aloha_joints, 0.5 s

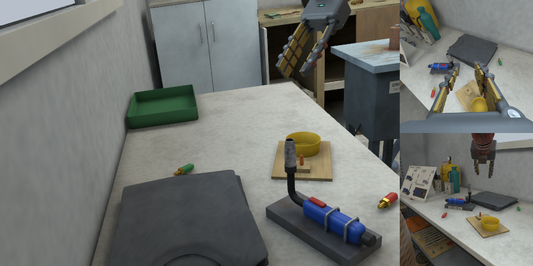R joints 39 -6 46 108 96 41 45, 557 -200 1045, 76 21 -61, 23 -97 -6, 46. Torso joints 250. Camera 1091 444 1264, -37 -84 -40, -89 45 -12
[0.688, -0.104, 0.805, 1.890, 1.674, 0.708, 0.788, 0.35, 0.250]

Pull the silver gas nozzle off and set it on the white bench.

[0.494, -0.054, 0.837, 1.830, 1.703, 0.638, 0.727, 0.35, 0.250]
